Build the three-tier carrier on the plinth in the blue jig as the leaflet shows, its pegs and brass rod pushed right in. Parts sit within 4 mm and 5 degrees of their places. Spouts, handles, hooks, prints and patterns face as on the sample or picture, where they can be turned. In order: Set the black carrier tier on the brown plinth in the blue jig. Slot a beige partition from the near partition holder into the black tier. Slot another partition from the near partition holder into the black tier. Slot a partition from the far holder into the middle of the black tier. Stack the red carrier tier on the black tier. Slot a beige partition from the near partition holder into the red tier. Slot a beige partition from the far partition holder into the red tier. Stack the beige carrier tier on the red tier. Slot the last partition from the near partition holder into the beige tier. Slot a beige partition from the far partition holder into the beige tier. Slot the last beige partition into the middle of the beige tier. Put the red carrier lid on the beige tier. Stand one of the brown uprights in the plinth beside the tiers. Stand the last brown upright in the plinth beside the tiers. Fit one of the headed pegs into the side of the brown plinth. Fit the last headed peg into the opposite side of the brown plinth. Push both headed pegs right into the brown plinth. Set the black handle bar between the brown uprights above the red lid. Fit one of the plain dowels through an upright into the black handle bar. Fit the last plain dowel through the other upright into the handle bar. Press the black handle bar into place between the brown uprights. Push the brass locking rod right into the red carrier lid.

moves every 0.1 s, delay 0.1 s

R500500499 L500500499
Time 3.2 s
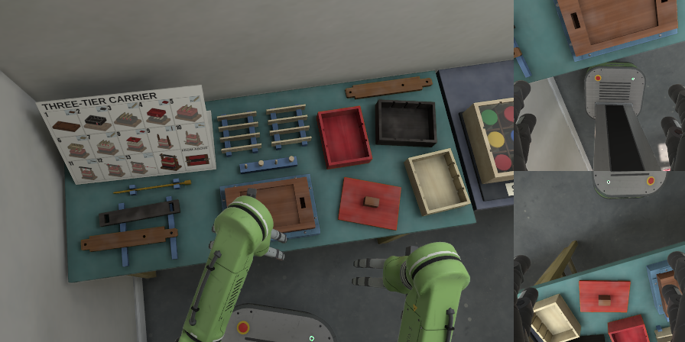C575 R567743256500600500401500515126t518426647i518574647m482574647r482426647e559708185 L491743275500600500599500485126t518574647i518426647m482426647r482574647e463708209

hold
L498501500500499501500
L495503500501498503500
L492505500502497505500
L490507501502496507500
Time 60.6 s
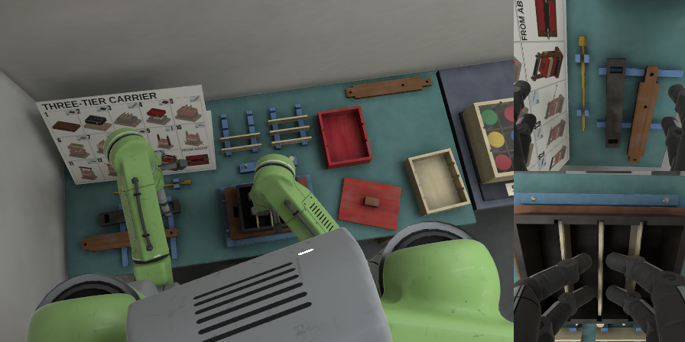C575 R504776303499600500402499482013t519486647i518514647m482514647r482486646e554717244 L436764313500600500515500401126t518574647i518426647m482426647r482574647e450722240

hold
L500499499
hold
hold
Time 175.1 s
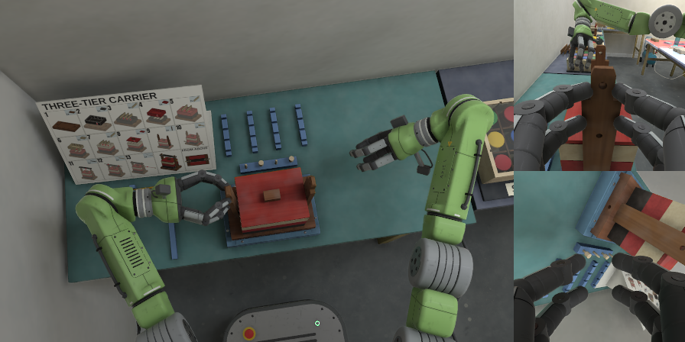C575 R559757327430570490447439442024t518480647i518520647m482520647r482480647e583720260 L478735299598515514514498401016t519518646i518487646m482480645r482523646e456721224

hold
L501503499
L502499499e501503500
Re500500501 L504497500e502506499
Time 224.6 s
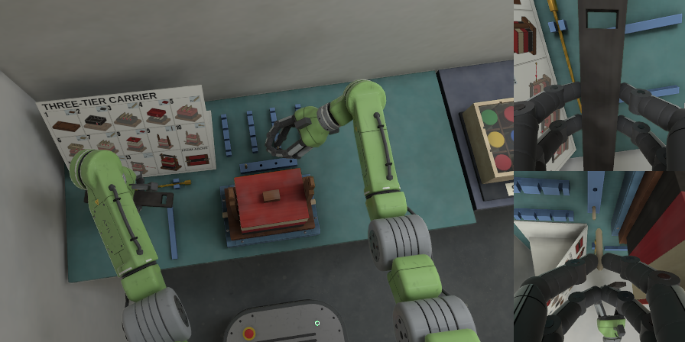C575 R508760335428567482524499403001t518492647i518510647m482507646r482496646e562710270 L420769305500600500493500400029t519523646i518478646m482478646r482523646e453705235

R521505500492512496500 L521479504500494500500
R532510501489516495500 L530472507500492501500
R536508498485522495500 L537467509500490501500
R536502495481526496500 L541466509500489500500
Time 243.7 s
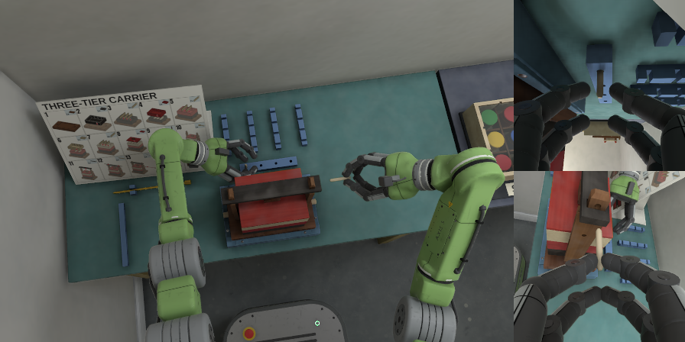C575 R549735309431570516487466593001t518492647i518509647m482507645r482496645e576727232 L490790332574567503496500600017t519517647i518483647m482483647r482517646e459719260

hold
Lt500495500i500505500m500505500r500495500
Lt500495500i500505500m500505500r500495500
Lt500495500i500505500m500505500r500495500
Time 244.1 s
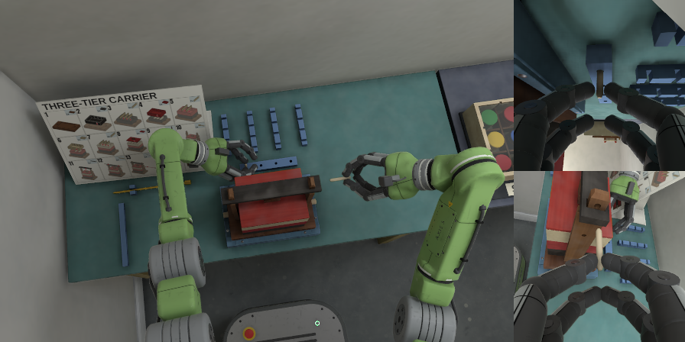C575 R549735309431570516487466593001t518492647i518509647m482507645r482496645e576727233 L490790333574567503496500600007t519511647i518488647m482488647r482513646e459719260

Lt500495500i500505500m500505500r500495500
Lt500501500i500500499m500505500r500495500
Li500500499m500504500r500495500
Lt500494498i500508497m500504498r500496498
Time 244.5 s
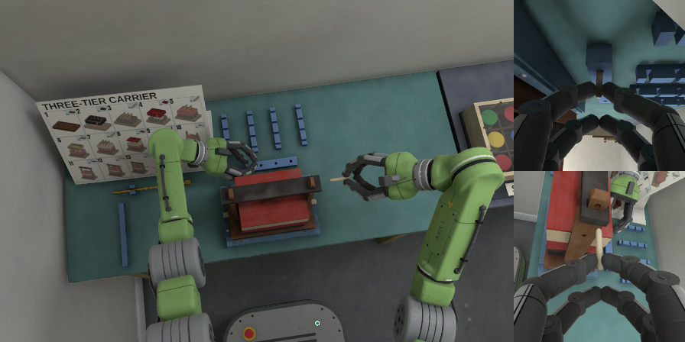C575 R549735309431570516487466593001t518492647i518509647m482507645r482496645e576727233 L490790333574567503496500600004t519510647i518489647m482493647r482507647e459719260

Lt500490496i500514495m500510495r500491495
Lt500487494i500518492m500514492r500487492
Lr500487493
hold
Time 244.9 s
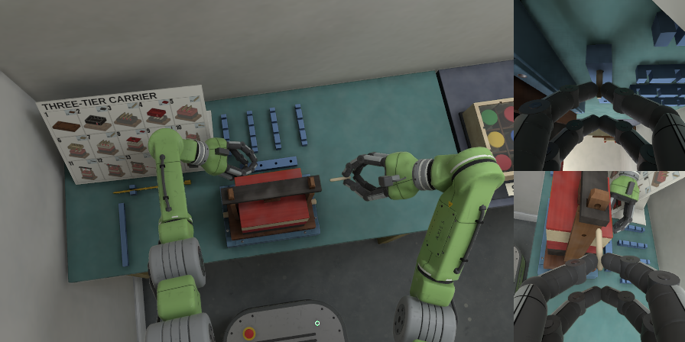C575 R549735309431570516487466593001t518492647i518509647m482507645r482496645e576727233 L490790333574567503496500600001t519508647i518491647m482495646r482506645e459719260

Lt500489495
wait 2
R500500499 L500498499
Re500498500 L500494499e499491504
Re500496499 L500491498e499487504
R500499498 L501490498e500488503
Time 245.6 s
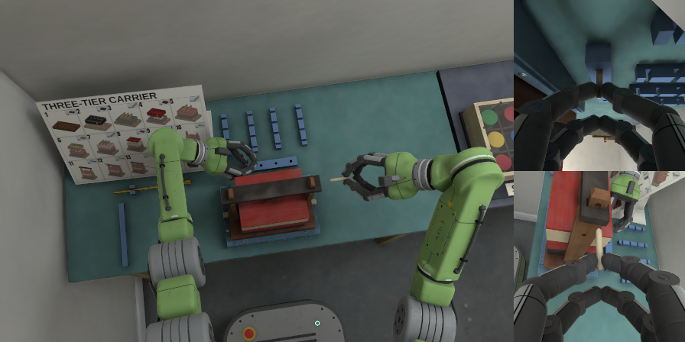C575 R549735309431570516487466593001t518492647i518509647m482507645r482496645e576727232 L490789333574567503496500600001t519508647i518491647m482495646r482506645e458718261

R500499498
hold
L500499498
hold
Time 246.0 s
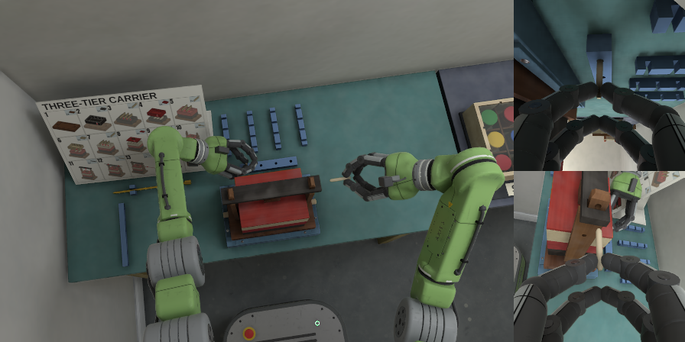C575 R549735309431570516487465593001t518492647i518509647m482507645r482496645e576726232 L490787333574567503496500600001t519508647i518491647m482495646r482506645e459716261

hold
R497498499 L500494498
R493498498 L500488498
R490499498 L499479498
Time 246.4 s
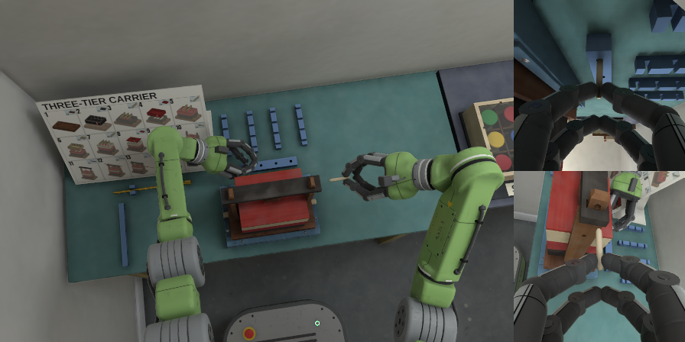C575 R548735309431570516487466593001t518492647i518509647m482507645r482496645e575726232 L490786333574567503496500600001t519508647i518491647m482495646r482506645e459716260

R489501497 L496472497499499500500
R491501498 L485470495492491502500
R494501498 L473470492484482503500
R497500498 L468472488478476501500
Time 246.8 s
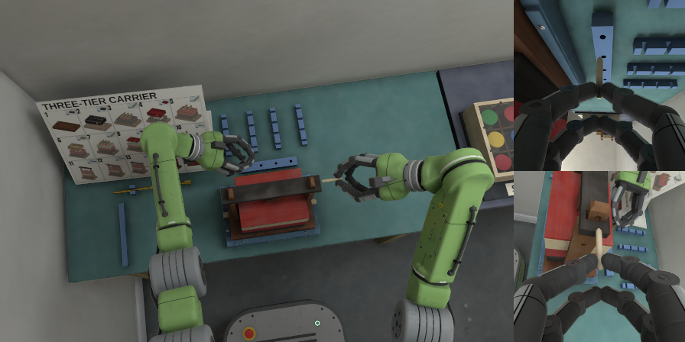C575 R544735309431571516487466593001t518492647i518509647m482507645r482496645e574727231 L487776332573568504490504599001t519508647i518491647m482495646r482506645e459720255

L468475485476473499500
L470476482475471496500
L473475480474469494500
L476474479473469492500
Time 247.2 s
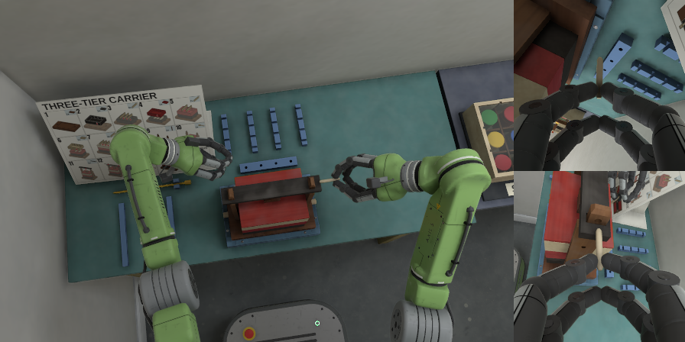C575 R543735308431570516487466593001t518492647i518509647m482507645r482496645e574727231 L474765326571570509454536581001t519508647i518491647m482495646r482506645e455721247

L477475479473469492500e492498483
L478475479474469492500
L478474479474469492500
L481474477474470492500
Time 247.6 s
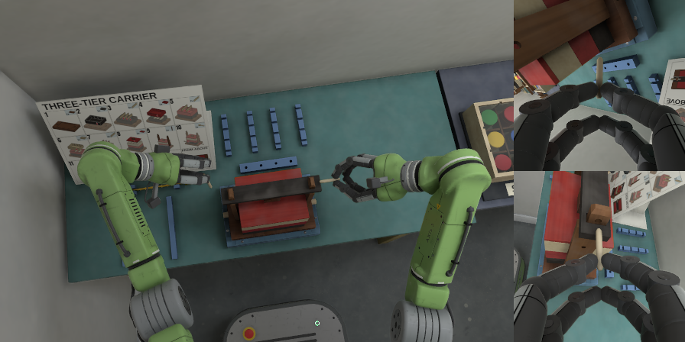C575 R543735308431570516487466593001t518492647i518509647m482507645r482496645e574727231 L464754318572567516432565534001t519508647i518491647m482495646r482506645e452721238

L485475476474469492500
L491479478473468490500
L496482481473468488500
L500485483473468488500
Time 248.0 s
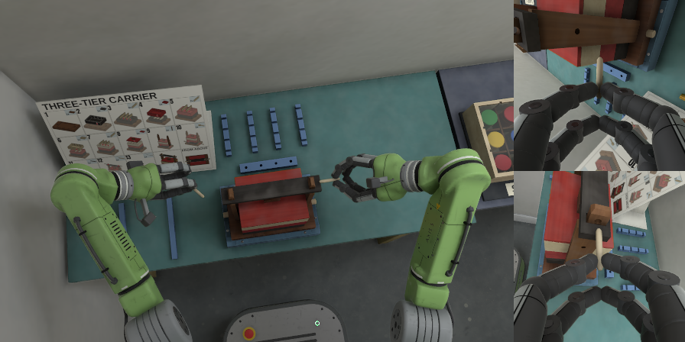C575 R543735308431570516487466593001t518492647i518509647m482507645r482496645e574727231 L457743309570567525438574474001t519508647i518491647m482495646r482506645e452716229

L503486483473467488500
L505486482474467488500
L507486482474468488500e513501478
Re500501502 L511489484476471489500e512507483
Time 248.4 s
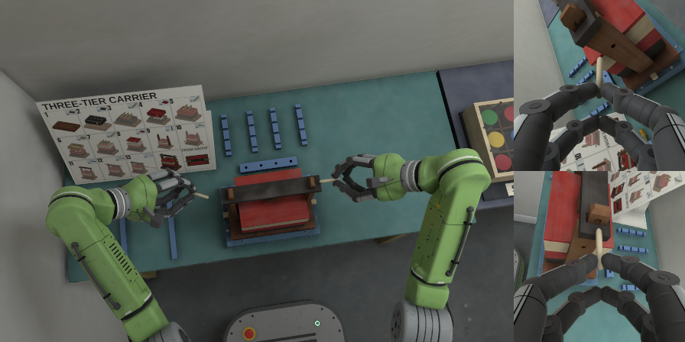C575 R543735308431570516487466593001t518492647i518509647m482507645r482496645e574727231 L457737302568566533477562425001t519508647i518491647m482495646r482506645e457713218

L514492487479476491500
L515498494486486495500
L514503499492495498500
L509503500
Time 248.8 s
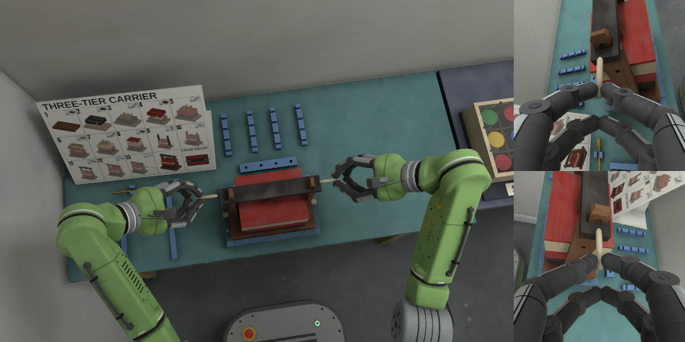C575 R543735308431570516487466593001t518492647i518509647m482507645r482496645e574728231 L463734297563568536512537408001t519508647i518491647m482495646r482506645e462714212

L503501500499501500500
hold
hold
L500499498
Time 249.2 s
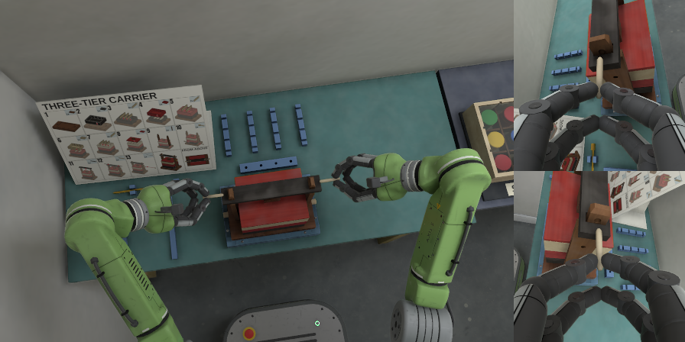C575 R543735308431570516487466593001t518492647i518509647m482507645r482496645e574728231 L465735298564569534513534407001t519508647i518491647m482495646r482506645e462713212

hold
hold
R501500499
hold
hold
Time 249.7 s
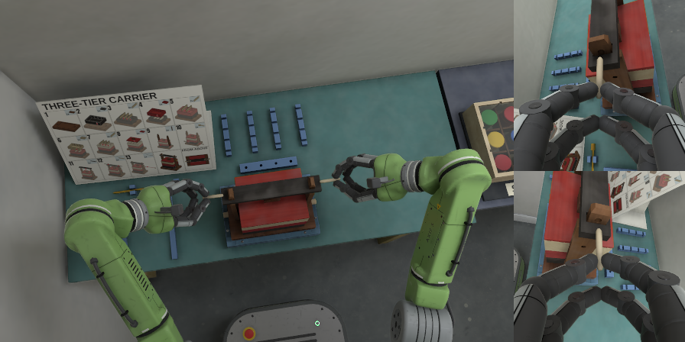C575 R543735308431570516487466593001t518492647i518509647m482507645r482496645e574728231 L465735297564569534512534407001t519508647i518491647m482495646r482506645e462713212

hold
R498500499t500510495i499483491 L502500499
R496501499500500501500i499483491 L504502499500499500500
R494501498500500502500i499483491 L506502499
R492501498500500502500i499483492 L508501499
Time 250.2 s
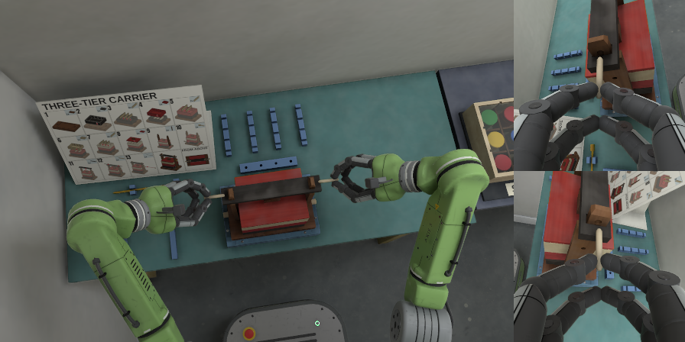C575 R542736308430570516487466593001t518492647i518509646m482507645r482496645e574728231 L466736297564569534513534407001t519508647i518491647m482495646r482506645e463714212

R492501498t500511495i499484493r500514494 L508501500
R493500498 L507500500
R494499498 L506499500501500499500
R494499498 L505499499t500490496i500518491
